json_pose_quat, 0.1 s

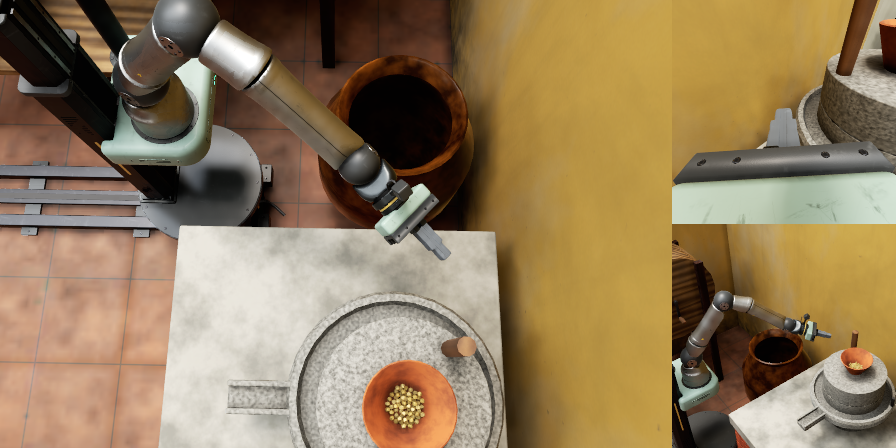R 661 -377 978, 71 -66 -26, -67 -74 6, 0. Base. Camera 473 -581 1944, -1 25 -97, 100 3 0
{"arm": {"position": [0.661, -0.377, 0.978], "rotation": [0.241, 0.746, -0.269, 0.560], "gripper": 0.000}, "base": [0.000, 0.000, 0.000]}

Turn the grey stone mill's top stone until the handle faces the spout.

{"arm": {"position": [0.664, -0.401, 0.968], "rotation": [0.272, 0.714, -0.342, 0.547]}}
